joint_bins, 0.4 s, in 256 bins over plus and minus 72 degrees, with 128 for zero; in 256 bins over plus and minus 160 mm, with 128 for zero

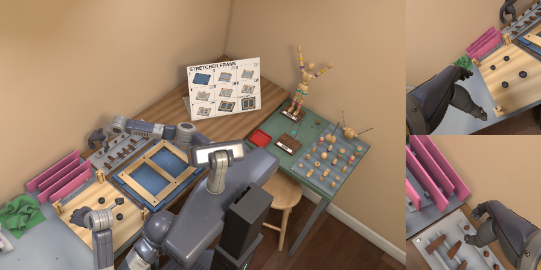R joints 3 78 -70 38 60 -56 12, 714 -8 49, -1 0 -100, 92 39 -1, 45, tips 15 17 125, 23 77 126, 7 77 125, -10 40 66, -21 40 59. L joints -99 -66 140 129 76 -112 27, 348 323 202, 0 0 -100, -100 0 0, 96, tips 15 12 123, 21 -106 124, 4 -106 125, -13 -107 122, -28 -104 102. Torso joints 501. Base. Camera -335 658 1571, 37 -54 -76, -76 -64 9

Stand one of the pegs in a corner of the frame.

126 128 128 125 128 129 128 121 128 128 128 128 128 128 128 128 128 128 128 128 128 128 128 128 128 128 128 128 128 128 255 128 128 128 128 128 128 128 128 128 128 128 128 128 128 128 128 128 128 128
